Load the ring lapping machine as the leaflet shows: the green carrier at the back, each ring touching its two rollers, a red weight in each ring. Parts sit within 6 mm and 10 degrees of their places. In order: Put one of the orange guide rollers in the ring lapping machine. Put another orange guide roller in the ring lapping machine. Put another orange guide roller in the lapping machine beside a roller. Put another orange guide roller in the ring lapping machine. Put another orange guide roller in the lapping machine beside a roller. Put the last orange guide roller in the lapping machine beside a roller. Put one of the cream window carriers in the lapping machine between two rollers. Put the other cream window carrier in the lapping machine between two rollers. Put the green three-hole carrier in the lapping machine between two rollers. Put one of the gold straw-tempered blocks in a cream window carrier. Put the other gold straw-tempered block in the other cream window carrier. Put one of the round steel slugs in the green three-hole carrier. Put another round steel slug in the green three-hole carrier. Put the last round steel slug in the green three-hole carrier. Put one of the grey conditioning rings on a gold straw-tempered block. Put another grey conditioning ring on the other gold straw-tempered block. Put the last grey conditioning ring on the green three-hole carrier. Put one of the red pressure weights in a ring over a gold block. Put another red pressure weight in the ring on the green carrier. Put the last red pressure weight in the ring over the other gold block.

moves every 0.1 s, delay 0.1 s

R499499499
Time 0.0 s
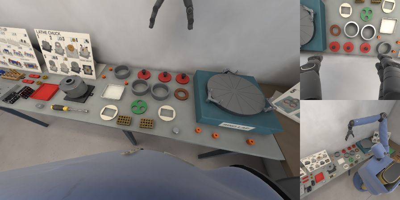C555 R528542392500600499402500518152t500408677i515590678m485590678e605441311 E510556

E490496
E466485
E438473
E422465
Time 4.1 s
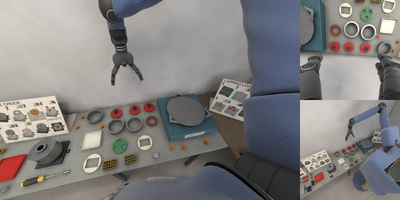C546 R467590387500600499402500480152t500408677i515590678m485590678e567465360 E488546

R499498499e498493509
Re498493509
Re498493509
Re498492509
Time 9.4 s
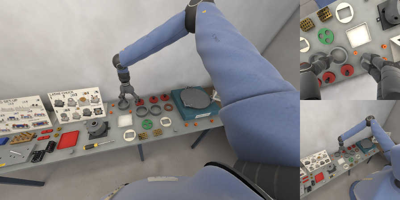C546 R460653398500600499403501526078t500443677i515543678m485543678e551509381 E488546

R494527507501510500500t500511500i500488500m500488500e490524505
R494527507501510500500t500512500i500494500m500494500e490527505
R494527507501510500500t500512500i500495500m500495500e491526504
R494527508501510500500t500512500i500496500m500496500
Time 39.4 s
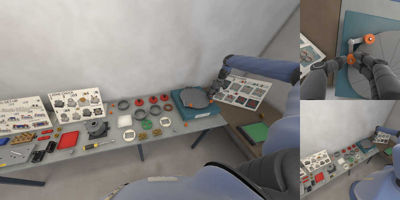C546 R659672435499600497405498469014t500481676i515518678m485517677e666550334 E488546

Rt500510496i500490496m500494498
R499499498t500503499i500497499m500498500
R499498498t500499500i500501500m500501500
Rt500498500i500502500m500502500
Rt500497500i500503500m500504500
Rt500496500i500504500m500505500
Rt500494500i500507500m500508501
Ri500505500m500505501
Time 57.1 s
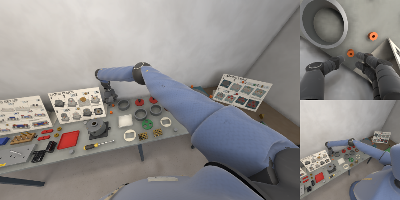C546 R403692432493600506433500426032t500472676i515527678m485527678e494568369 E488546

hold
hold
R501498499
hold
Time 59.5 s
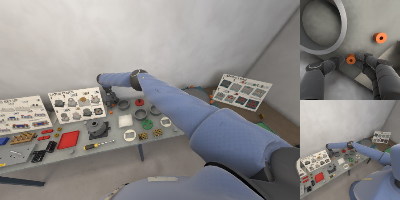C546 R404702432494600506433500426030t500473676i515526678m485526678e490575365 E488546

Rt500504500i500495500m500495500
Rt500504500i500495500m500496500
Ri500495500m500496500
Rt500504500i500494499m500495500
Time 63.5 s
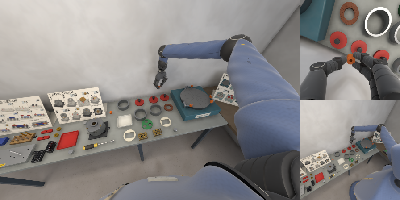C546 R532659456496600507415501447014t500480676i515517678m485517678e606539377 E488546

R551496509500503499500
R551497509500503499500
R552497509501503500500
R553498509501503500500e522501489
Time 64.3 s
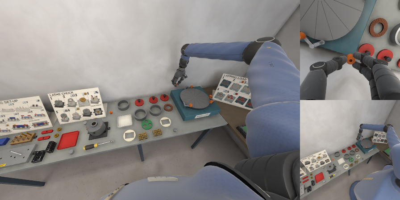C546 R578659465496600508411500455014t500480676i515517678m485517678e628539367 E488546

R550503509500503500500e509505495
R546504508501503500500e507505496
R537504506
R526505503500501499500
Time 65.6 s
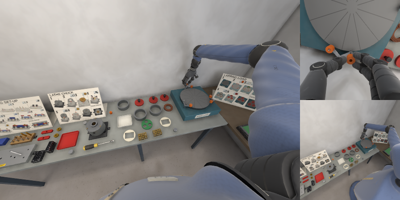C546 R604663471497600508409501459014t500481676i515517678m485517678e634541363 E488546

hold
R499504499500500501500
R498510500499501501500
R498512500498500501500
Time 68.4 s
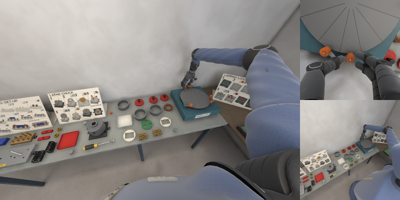C546 R604669471496600505409498459031t500473677i515526678m485526678e631546365 E488546

R480479492499497500500e493490504
R467485489500496500500e493492504
R456492486500495500500
R451495484500495500500
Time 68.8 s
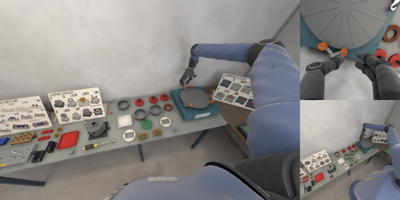C546 R596661468495600504411497455031t500472677i515526678m485526678e631540365 E488546

R449499482500494500500
R449499483500494501500
R449501482500494501500e484503509
R449503482500494500500e482503510
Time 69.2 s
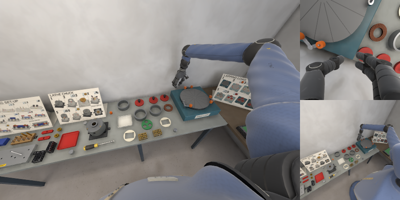C546 R574661462495600504415498448031t500472677i515526678m485526678e628540367 E488546

R448503483500494500500e480505511
R449503483500494501500e479504511
R449504483500494501500
R450504482500494501500
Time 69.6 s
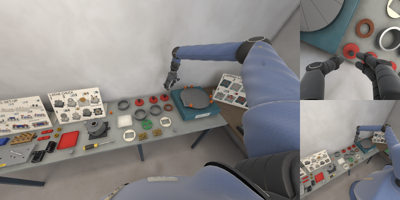C546 R552662455494600504420498440031t500472677i515526678m485526678e621539371 E488546

R450505482500494501500
R450505482500494500500e472505512
R449505483500494500500e470505512
R449505483500494501500e469507512
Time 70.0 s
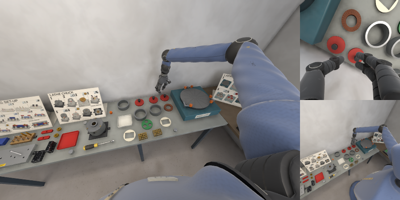C546 R530665448494600503426498433031t500472677i515526678m485526678e610541376 E488546

R450506483500494501500e468508510
R449506483500495501500e466507511
R450509482500495500500
R449505484501494500500
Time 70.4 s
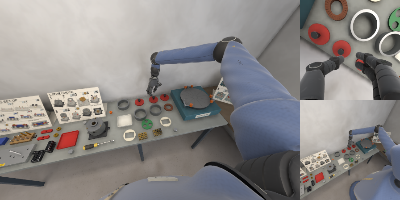C546 R508669441493600502432497427031t500472677i515526678m485526678e597543380 E488546

R450509482500494500500
R449506483500494501500
R450508482501494501500e463508506
R450508482501494501500e461507506
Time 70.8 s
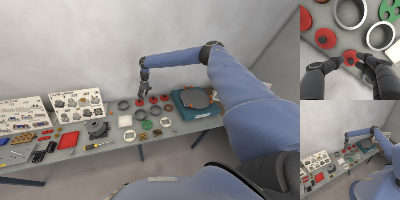C546 R486673434492600502439497421031t500472677i515526678m485526678e581548384 E488546

R450507483501494500500e458510504
R450507483501494500500e457511503
R450509483501494500500e456511501
R450510482500494500500e455512499
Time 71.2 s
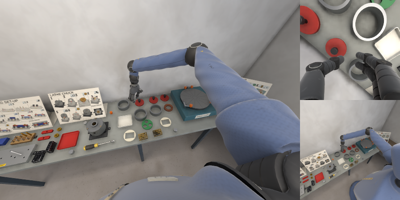C546 R464677427492600502446498416031t500472677i515526678m485526678e563550386 E488546

R450508483501494500500e453509498
R450510483501494500500e454510495
R450510483501495501500e455511494
R450510483501495501500e455512492
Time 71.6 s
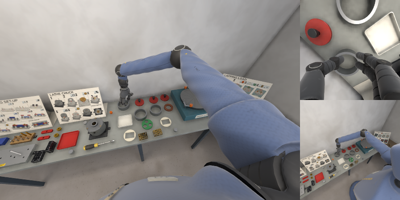C546 R442682420492600502455498411031t500472677i515526678m485526678e543553385 E488546

R451511482501494500500
R451511483501494500500
R452511484501494500500
R456512485501495500500
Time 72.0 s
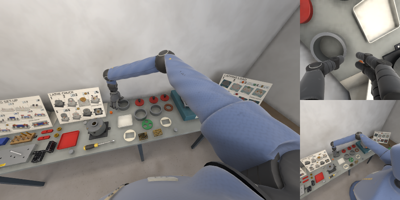C546 R420687413492600502463498407031t500472677i515526678m485526678e523558381 E488546

R465511487501496500500
R476508491501497500500
R488504495
hold
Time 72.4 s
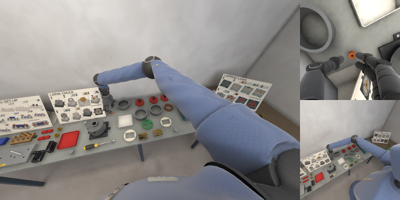C546 R405692409492600502469499405031t500472677i515526678m485526678e507563375 E488546

hold
hold
hold
hold
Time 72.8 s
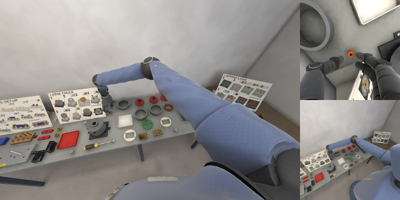C546 R404692408492600502469499405031t500472677i515526678m485526678e506563375 E488546

hold
R500499499
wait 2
R500507498501500500500
R500515498
R500518499
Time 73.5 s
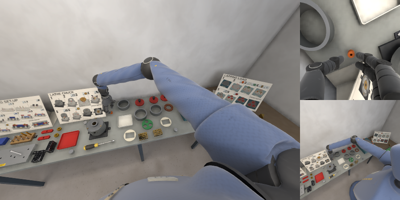C546 R404694408492600502469500405031t500472677i515526678m485526678e506564375 E488546

R499516500501500501500
R499513498
R500509498
R500504499
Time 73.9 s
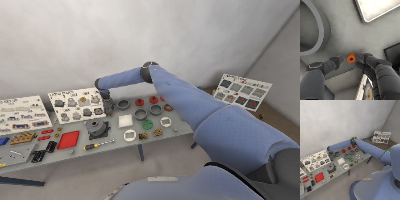C546 R404701408491600503469500405031t500472677i515526678m485526678e505569374 E488546

hold
Ri500501500
hold
Rt500504500i500495500m500496500
Rt500505500
Rt500505500m500495500
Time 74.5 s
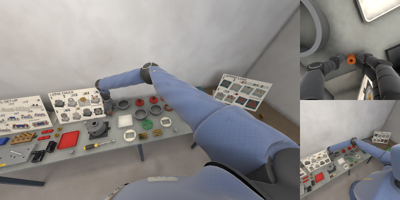C546 R404703408491600503469500405031t500473677i515526678m485526678e505570373 E488546

Rt500505500i500494500m500495500
Rt500505500i500494500m500495500
Rt500505500m500495500
Rt500499500i500499500m500495500
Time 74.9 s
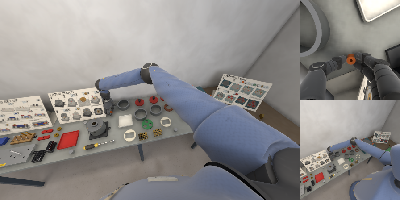C546 R404703408491600503469500405018t500479677i515520678m485520678e505570374 E488546

Rt500503498i500497498m500498499
Rt500509496i500492497m500495497
Rt500514495i500490497m500493497
Rt500511497i500492498m500494498
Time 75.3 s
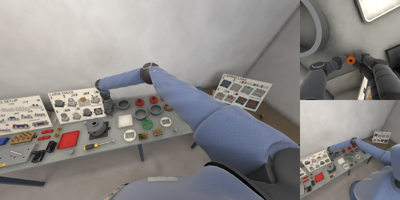C546 R404703408491600503469500405016t500480676i515518678m485518678e505570373 E488546

Rt500510497
Ri500491497m500493498
Rt500510496
Rm500492497
R500498499e496498498
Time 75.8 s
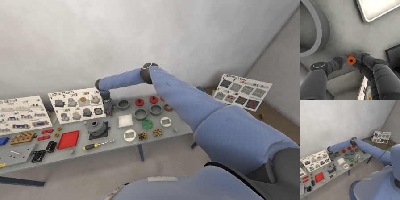C546 R404703408491600503469500405014t500481676i515518678m485518678e505570373 E488546

R501491499t500511496i500490496
R504482499500501499500
R515476499500503499500m500492497
R527474500500505500500t500512495
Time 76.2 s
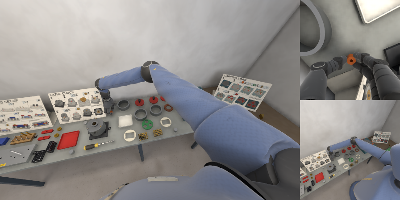C546 R405700408492600503468501405014t500481676i515518678m485518677e506567374 E488546

R540474503500506500500i500489496m500491497
R547476503500506499500t500513495
R550478502500507499500m500490497e546486514
R550480502499507499500e547486511
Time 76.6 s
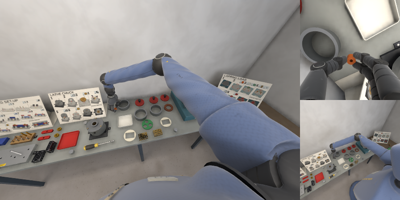C546 R421689409492600505461502408014t500482676i515518678m485518677e524560381 E488546

R550482502499507499500e549488508
R550482503499507499500e548488506
R551484502499506499500e549490504
R552484502499506499500e547491503
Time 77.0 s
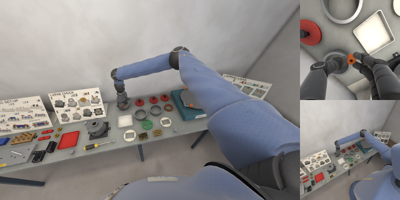C546 R443681410493600506451502413014t500482676i515518678m485518678e547553386 E488546

R552484503500507499500e547491501
R551486503500507499500
R551486502499507499500
R551485503499506499500e547491495
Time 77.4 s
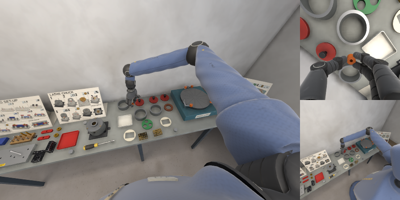C546 R466674412494600507442502418014t500482676i515518678m485518678e569548386 E488546

R552487502500506499500e548489493
R551488502500507500500e546492490
R551488502500507500500e546494489
R552488502499506499500e546494487
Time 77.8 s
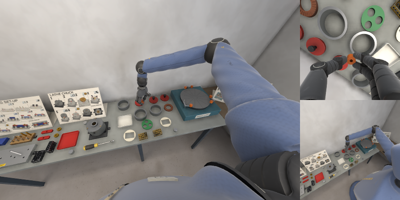C546 R489668413495600508434502425014t500482676i515518678m485518678e590542382 E488546

R552487503500507499500e543493486
R552491502500507499500e544498484
R551488503500506500500e543495482
R552492502499506499500e542497481
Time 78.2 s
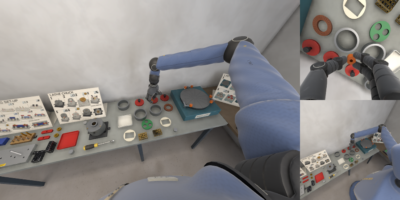C546 R512664414496600508427502432014t500482676i515518678m485518678e611540376 E488546

R552490502500507499500e542498479
R552491502500507500500e541497477
R552492502500507500500
R552492503500507500500
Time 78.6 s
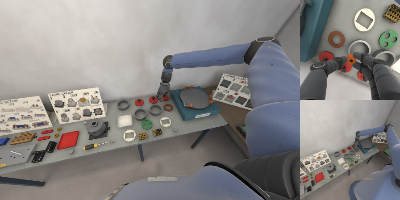C546 R535661416496600508420502440014t500482676i515518678m485518678e630538366 E488546

R552494502499506500500
R552495502499506500500e534501474
R552496503500507500500e533500473
R552498503500507500500e531502473
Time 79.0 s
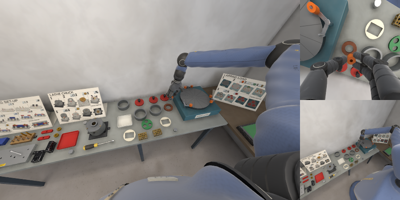C546 R558658417496600508415501448014t500482676i515518678m485518678e647538354 E488546

R551502502500506500500e527505475
R547505502500506500500e524507477
R536508501500505500500e517507483
R524509500500503499500
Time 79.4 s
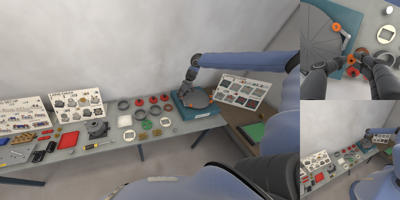C546 R581660419496600508410500456014t500482676i515518678m485518678e659540342 E488546

R511505500500502499500
R502500499
hold
hold
